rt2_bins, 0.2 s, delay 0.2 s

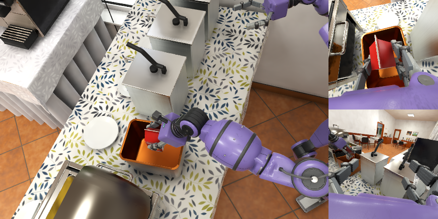R 267 -523 380, 98 -20 -7, -20 -98 -5, 128. L 748 -282 228, 50 -39 -78, -61 -79 0, 56. Camera 758 159 1194, -8 -48 -87, -91 40 -14

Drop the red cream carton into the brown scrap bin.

0 128 128 128 128 128 128 0 128 128 105 128 128 128 153
